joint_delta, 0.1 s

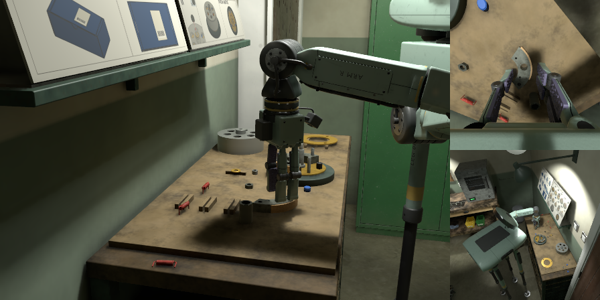R joints -75 104 73 114 70 99 131, 631 111 920, 0 0 -100, -10 99 0, 45. Torso joints 583. Camera 995 932 1244, -28 -92 -27, -95 30 -1

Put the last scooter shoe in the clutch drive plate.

R499490513510513490496500
